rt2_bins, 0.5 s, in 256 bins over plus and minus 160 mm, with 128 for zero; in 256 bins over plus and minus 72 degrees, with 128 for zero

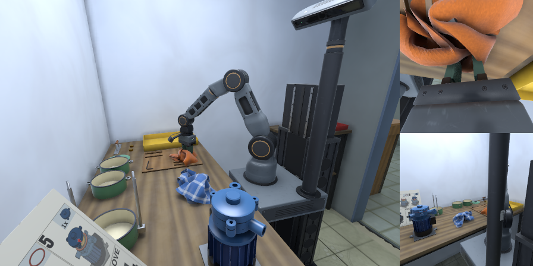R 367 -267 36, 0 0 -100, 51 -86 0, 25. Base. Camera 510 679 445, -21 -93 -30, -97 23 -2

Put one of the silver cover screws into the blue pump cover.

0 128 128 128 128 128 128 204 128 128 128
